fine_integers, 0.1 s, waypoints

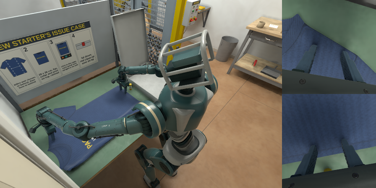R 572 44 20, 0 5 -100, 99 13 0, 50. L 484 654 22, -2 19 -98, 99 12 0, 50. Base. Camera -257 502 907, 56 -44 -70, -61 -79 2
57207,4406,2041,-20463,-23390,-488,5002,48405,65420,2237,-19824,-22410,-1937,5037,0,0,0

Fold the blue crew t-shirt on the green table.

57209,4448,1479,-20486,-23415,-578,5002,48414,65450,1858,-19868,-22458,-2098,5037,39,-7,-4
